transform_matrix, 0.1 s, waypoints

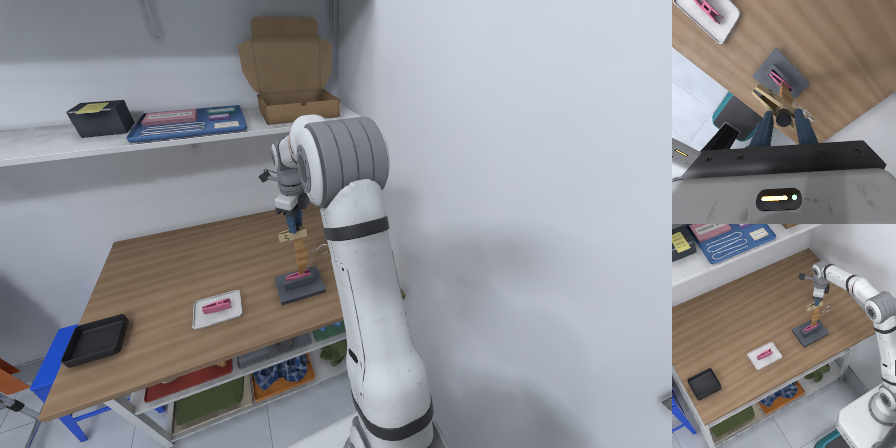R 630 -12 278, 0 0 -100, 73 -68 0, 31. Base. Camera 4 117 768, 73 -30 -61, -38 -92 0
matrix: 0.683 0.731 0.004 0.630 0.731 -0.683 0.003 -0.012 0.004 0.001 -1.000 0.278; gripper: 0.031
base: 0.000 0.000 0.000

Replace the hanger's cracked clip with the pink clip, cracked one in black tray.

matrix: 0.948 0.319 0.004 0.630 0.319 -0.948 0.000 -0.012 0.004 0.001 -1.000 0.279
base: -0.001 0.000 0.000
